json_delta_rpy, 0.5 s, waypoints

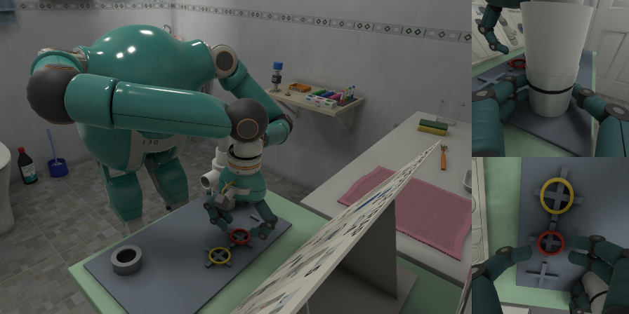R 601 -66 834, -1 2 -100, -90 -44 0, 43, tips 0 -31 129, 12 30 131, -12 30 131. L 478 -13 832, 53 -82 -20, -84 -54 1, 50, tips 0 34 145, 12 -33 146, -12 -34 146. Camera 966 -380 1254, -69 55 -47, 61 79 4

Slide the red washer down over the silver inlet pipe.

{"right": {"position": {"x": -1.5, "y": 3.3, "z": -12.2}, "grip": 0.35, "thumb": {"thumb_x": 0.0, "thumb_y": 0.0, "thumb_z": 0.8}, "index": {"index_x": 0.0, "index_y": 0.1, "index_z": -0.1}, "middle": {"middle_x": 0.0, "middle_y": 0.1, "middle_z": -0.1}}, "left": {"rotation": {"roll": 0.0, "pitch": 0.1, "yaw": 0.0}, "grip": 0.28, "thumb": {"thumb_x": 0.0, "thumb_y": -33.6, "thumb_z": -11.3}, "index": {"index_x": 0.0, "index_y": 27.2, "index_z": -7.9}, "middle": {"middle_x": 0.0, "middle_y": 28.6, "middle_z": -8.8}}}
